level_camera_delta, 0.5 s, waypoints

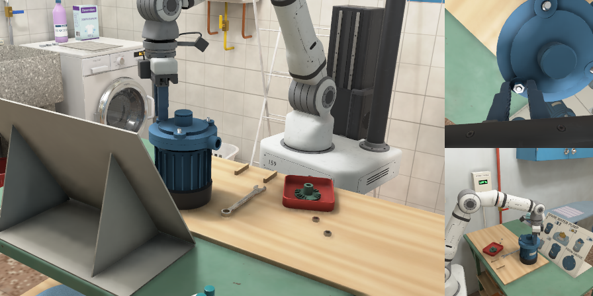R -122 295 996, 0 100 0, 33 0 -95, 21. Base. Camera 493, 1 35 94, 100 -3 0

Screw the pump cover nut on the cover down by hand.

R500500500500363500500
